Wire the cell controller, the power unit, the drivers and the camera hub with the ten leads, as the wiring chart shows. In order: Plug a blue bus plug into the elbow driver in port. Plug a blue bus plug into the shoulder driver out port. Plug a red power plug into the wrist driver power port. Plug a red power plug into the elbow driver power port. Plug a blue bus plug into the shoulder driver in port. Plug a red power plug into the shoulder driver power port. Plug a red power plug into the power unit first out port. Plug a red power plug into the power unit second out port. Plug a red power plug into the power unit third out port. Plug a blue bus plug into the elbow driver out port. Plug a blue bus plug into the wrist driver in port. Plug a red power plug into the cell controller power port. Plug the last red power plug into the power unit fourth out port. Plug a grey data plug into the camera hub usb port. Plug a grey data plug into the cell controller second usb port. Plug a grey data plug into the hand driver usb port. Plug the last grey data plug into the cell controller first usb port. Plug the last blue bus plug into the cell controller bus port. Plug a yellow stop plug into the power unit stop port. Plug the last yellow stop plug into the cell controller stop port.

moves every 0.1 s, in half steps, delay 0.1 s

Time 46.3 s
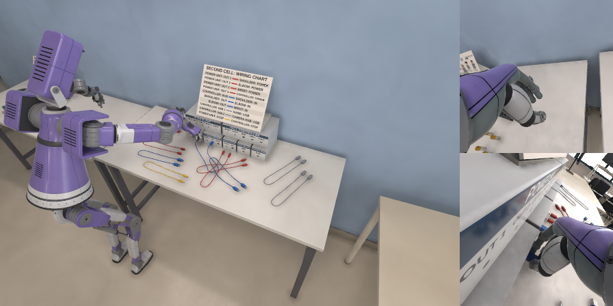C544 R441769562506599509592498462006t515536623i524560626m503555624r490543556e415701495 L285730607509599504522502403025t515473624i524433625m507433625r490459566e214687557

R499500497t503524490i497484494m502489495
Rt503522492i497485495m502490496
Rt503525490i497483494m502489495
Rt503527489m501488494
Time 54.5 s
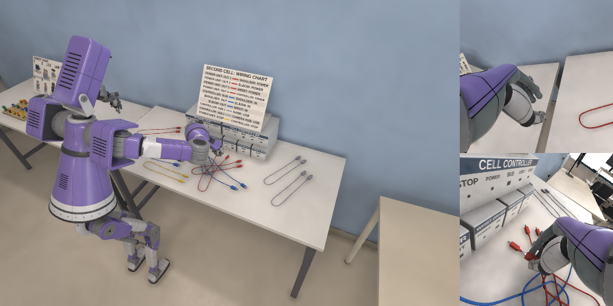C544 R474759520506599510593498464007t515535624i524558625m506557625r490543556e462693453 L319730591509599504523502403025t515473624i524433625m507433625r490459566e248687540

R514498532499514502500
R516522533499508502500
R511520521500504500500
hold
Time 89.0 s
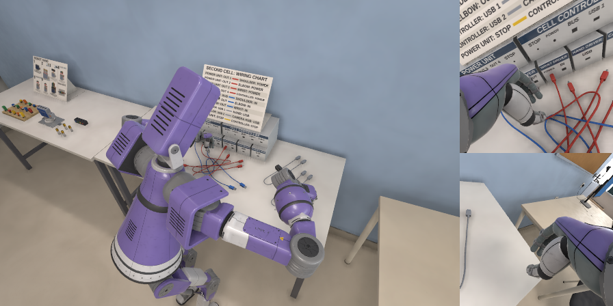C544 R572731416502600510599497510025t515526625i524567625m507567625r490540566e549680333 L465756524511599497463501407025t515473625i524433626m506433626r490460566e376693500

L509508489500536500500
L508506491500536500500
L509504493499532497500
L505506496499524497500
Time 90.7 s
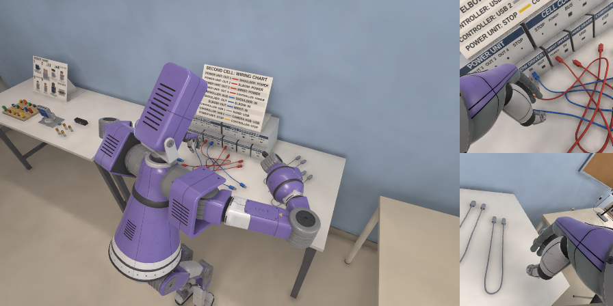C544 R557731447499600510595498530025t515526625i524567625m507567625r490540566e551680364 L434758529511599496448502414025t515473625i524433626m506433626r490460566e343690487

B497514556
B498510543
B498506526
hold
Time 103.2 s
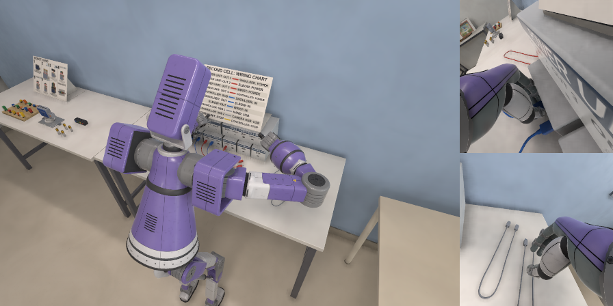C544 R560731476498600510590498544025t515526625i524567625m507567625r490540566e567680390 L432769568504599511589501455011t515467624i523440626m509441625r490457556e397715500

L499500497t500501500i500498500m501498500
Lt500502500i499497500m500498500
Lt500507500i500494500m500494500r500501504
Lt500505500m499495500r500502506
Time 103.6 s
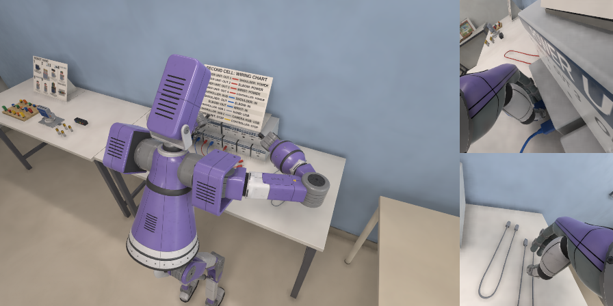C544 R560731476498600510590498544025t515526625i524567625m507567625r490540566e567680390 L431769567504599511589501455016t515469624i523438626m510438625r490457556e396715500

Li500497500m497496500r500503507
Li500499500m498499500r500501505
L496490495500502500500m498500500r500500504
L489472487500504500500m499500500
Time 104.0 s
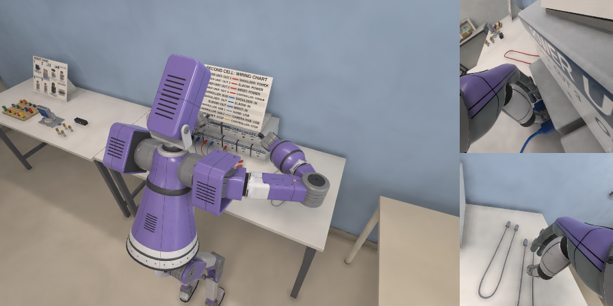C544 R560731476498600510590498544025t515526625i524567625m507567625r490540566e567680390 L431769567504599511589501455025t515473624i523433626m508433625r490460564e396715500

L480450483500512500500m499500500r500500502e446482501
L468432488500526500500e426470503
L460422501500534500500
L454426519499536502500
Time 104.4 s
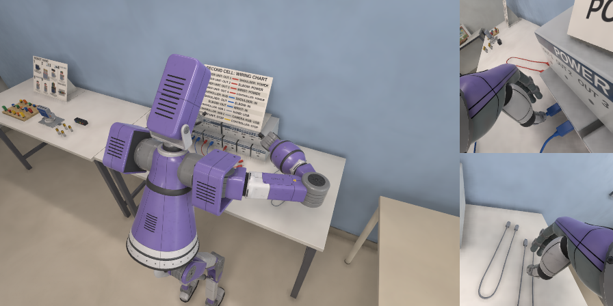C544 R560731476498600510590497544025t515526625i524567625m507567625r490540566e567679390 L426757565505599511583502444025t515473624i523433626m507433625r490460566e382710500

L452436537499536502500
L452456549498536499500
L451474559498536499500
L451498566500536500500
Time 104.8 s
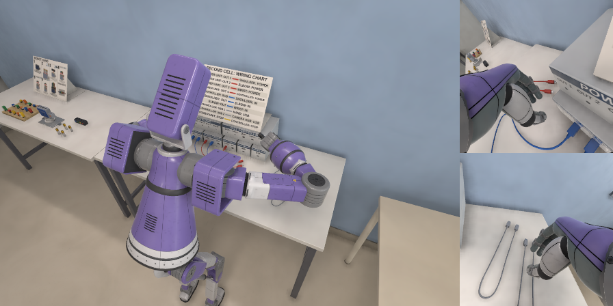C544 R560731476498600510590498544025t515526625i524567625m507567625r490540566e567679390 L416745573508599509565501424025t515473624i523433626m507433625r490460566e371702499

L455518568500536500500
L459534569500536500500
L464544565503536499500
L469550556503536499500
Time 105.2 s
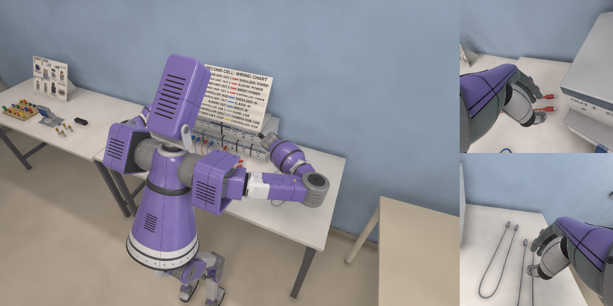C544 R560731476498600510590497544025t515526625i524567625m507567625r490540566e567679390 L407750587509599505542501409025t515473624i523433626m507433625r490460566e369701499

L477546542503532499500
L487534525502524501500
L495522513502516501500
hold
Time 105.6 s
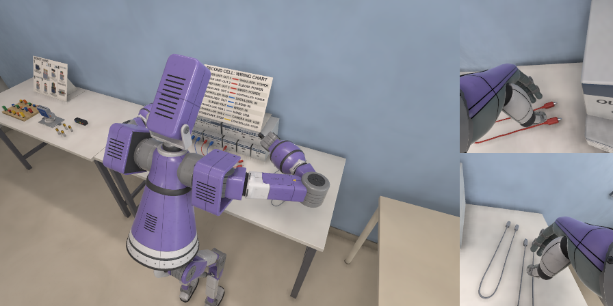C544 R560731476498600510590497544025t515526625i524567625m507567625r490540566e567679390 L403758594510599504522502403025t515473624i523433626m507433625r490460566e372702500

hold
hold
hold
B500502500
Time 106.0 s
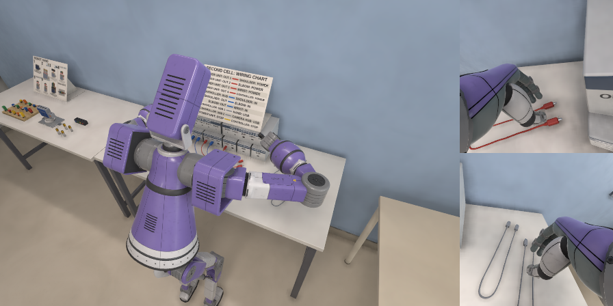C544 R560731476498600510590497544025t515526625i524567625m507567625r490540566e567679390 L403759595510599504521502402025t515473624i523433626m507433625r490460566e372702500

B499509500
B499518499
B499524499
B499526499
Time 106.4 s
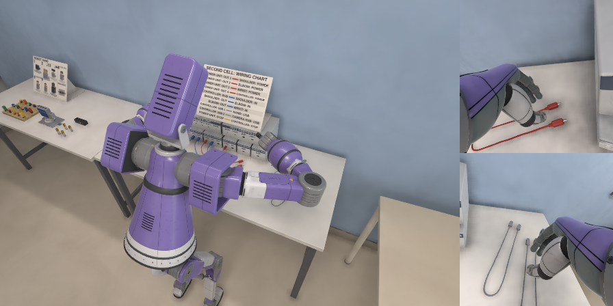C544 R554731478498600510590498544025t515526625i524567625m507567625r490540566e561679392 L398759597510599504521502402025t515473624i523433626m507433625r490460566e366702503

B499523499
B499515499
hold
L503498499500500500500
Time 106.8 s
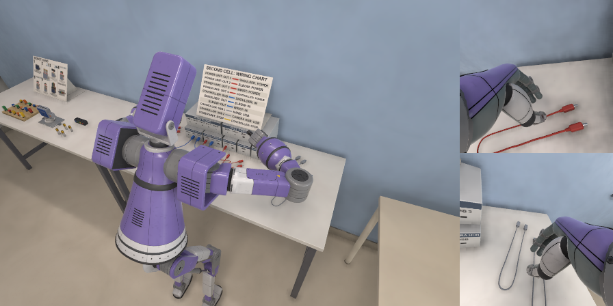C544 R547731481498600510590497544025t515526625i524567625m507567625r490540566e555679395 L391759600510599504520502402025t515473624i523433626m507433625r490460566e360702506

L503498499
hold
hold
hold
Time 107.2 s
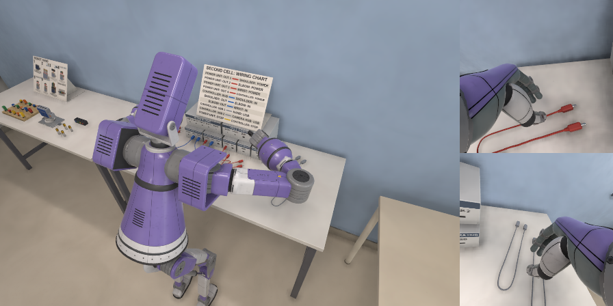C544 R548731480498600510590497544025t515526625i524567625m507567625r490540566e555679394 L392759600510599504520502402025t515473624i523433626m507433625r490460566e360702505

hold
L504502500500502500500
L525516505500510500500
L547532512500516500500
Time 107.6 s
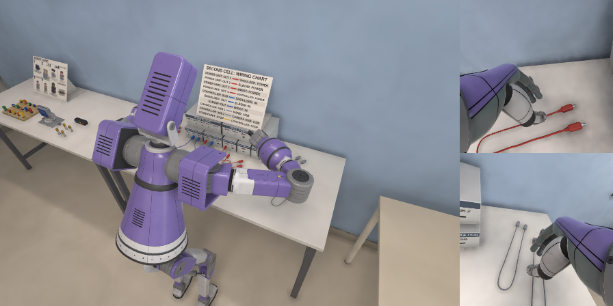C544 R548731480498600510590497544025t515526625i524567625m507567625r490540566e555679394 L393760600511599504518502402025t515473624i523433626m507433625r490460566e362702506

L551554512500516500500
L542568508500512500500
L523564504
L510546503502502501500
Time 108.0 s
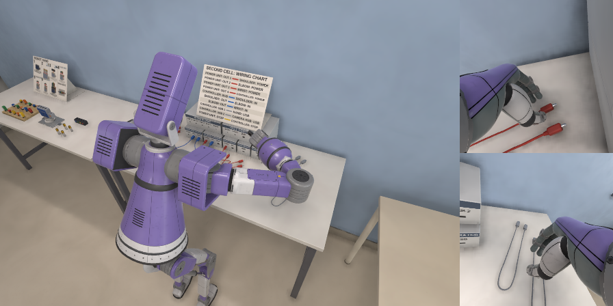C544 R548731480498600510590498544025t515526625i524567625m507567625r490540566e555679394 L402772602511599502509501400025t515473624i523433626m507433625r490460566e374706508

L502526501
hold
L500502500
hold
hold
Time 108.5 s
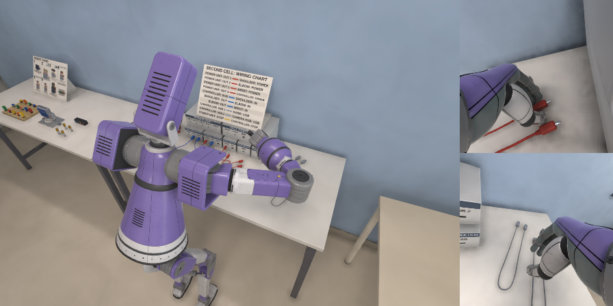C544 R548731480498600510590497544025t515526625i524567625m507567625r490540566e555679394 L402776602510599503509502400025t515473624i523433626m507433625r490460566e376707508

Lt500497500i500504500m500502500
Lt500495500i500506500m500504500
Li500506500m500504500
Lt500495500i500506500m500504501
Lt500495500i500506500m500504501
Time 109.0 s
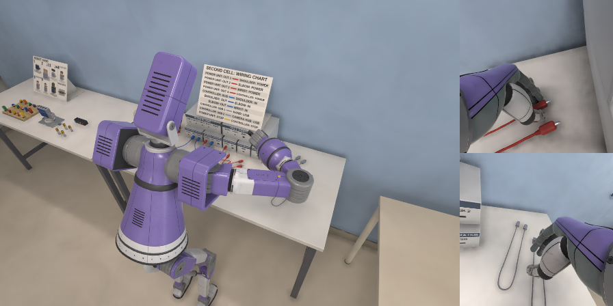C544 R548731480498600510590497544025t515526625i524567625m507567625r490540566e555679394 L402776602510599503508502400015t515469624i523439626m507438625r490460566e377707508

Lm500505500
Lt500495500m500506500
Lt501492498i499505498m499503499r500500499
Lt502484494i498509496m499505497r500500497
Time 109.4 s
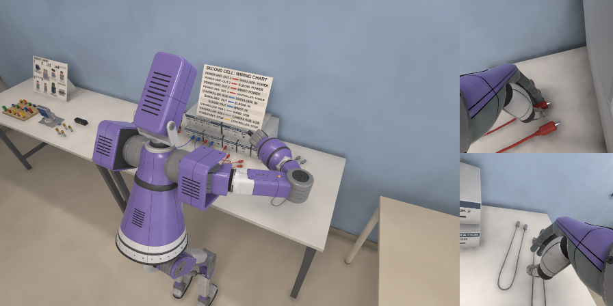C544 R548731480498600510590497544025t515526625i524567625m507567625r490540566e555679394 L402775602510599503508502400010t515467625i524443626m507441626r490460566e376707508

Lt502481493i498510496m499507496
L498502499t502484494i499509497m500506497r500500497
Lt502480492i498512495m500509496r500500497
Lt502478492i498513495m499510496
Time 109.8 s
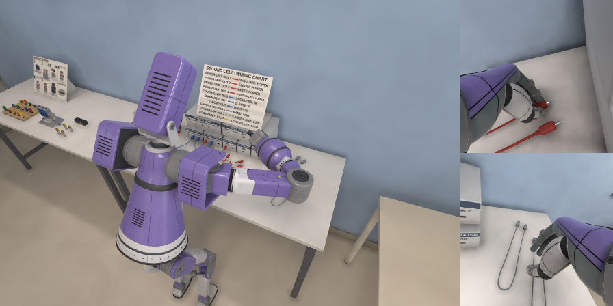C544 R548731480498600510590497544025t515526625i524567625m507567625r490540566e555679394 L402776602510599503508502400008t515465624i524443626m507441625r490460562e376707508

Lm499510496r500500497
Lt503478492r500499497
hold
Lt503479492i497512496r500499497
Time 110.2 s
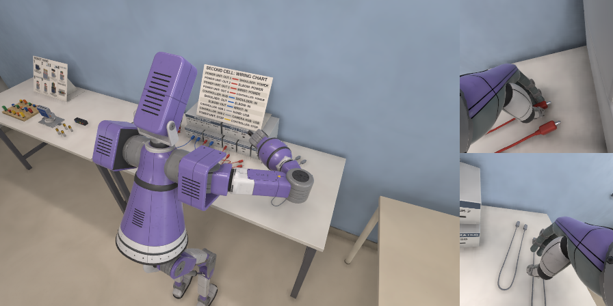C544 R548731480498600510590497544025t515526625i524567625m507567625r490540566e555679394 L402776602510599503509502400008t515465624i524444625m506442625r490459558e376707508

hold
L500500500
L498490499500498500500t503480493i497511496m500508497r500499499
L499476495500494500500
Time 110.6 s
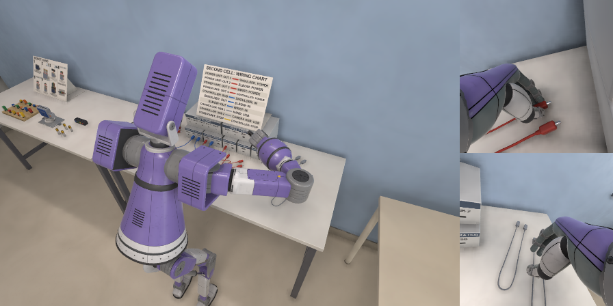C544 R548731480498600510590498544025t515526625i524567625m507567625r490540566e555679394 L402775602510599503509502400008t515465624i524444626m506442625r490458556e376707508

L500454484500482500500t503482494i498511496r500499499
L502438469498470499500t502483494m499507497
L507436453498464499500i498510496
L510442441500462500500t502484494e454492487
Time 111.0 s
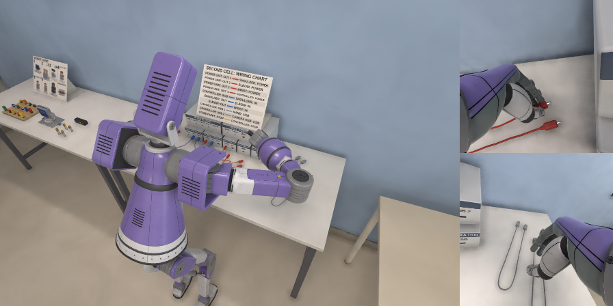C544 R548731480498600510590497544025t515526625i524567625m507567625r490540566e555679394 L403763596510599505528502404008t515465624i524444626m507442625r490457555e366706505

L513454431500462500500t502484495m499506497e465494488
L517460424498464499500
L520468419498464499500t503483494m500507497
L522474416497462501500
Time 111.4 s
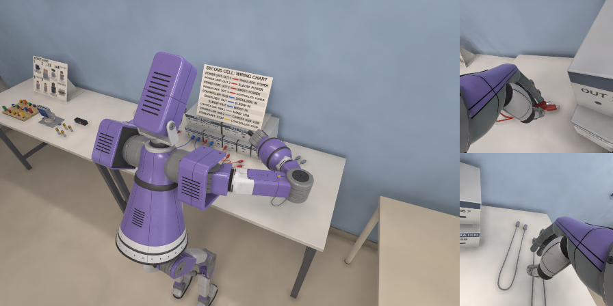C544 R548731480498600510590497544025t515526625i524567625m507567625r490540566e555679394 L406754580509599508553503415008t515466624i523444626m506442625r490457555e359706503

L523484418497462501500
L525492419497462501500
L522502427497462501500
L523510434498462499500
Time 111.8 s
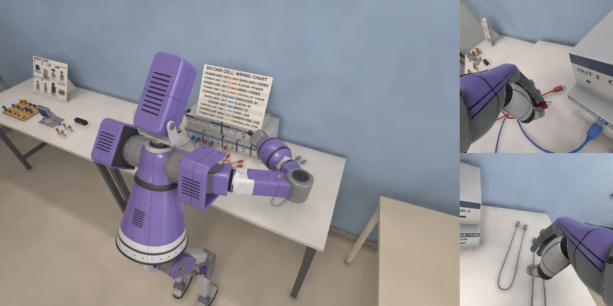C544 R548731480498600510590498544025t515526625i524567625m507567625r490540566e555679394 L410752564506599510574502433008t515466624i523443626m507442625r490457555e362711501

L521522450499462502500e538526499
L518530462499464502500e542524500
L516536477497470501500
L511538490498480499500
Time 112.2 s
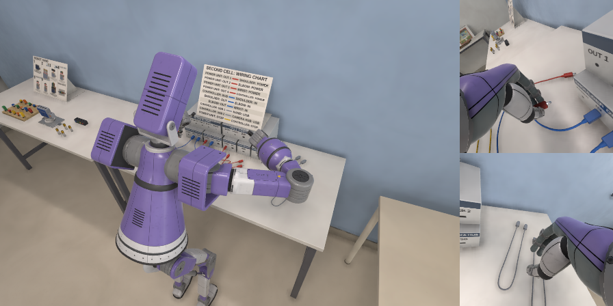C544 R548731480498600510590497544025t515526625i524567625m507567625r490540566e555679394 L414758556504599511588502453008t515466624i523443626m507442625r490457555e370716501

L505524499500490500500
hold
L500500500
hold
L502502504
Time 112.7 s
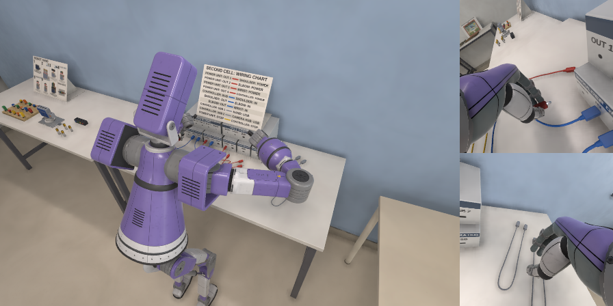C544 R548731480498600510590497544025t515526625i524567625m507567625r490540566e555679394 L415761555503599511590502457008t515466624i523443626m507442625r490457555e372718500

L511500525498498499500
L521500547497496498500
L525500557498494499500
L523500555499494497500
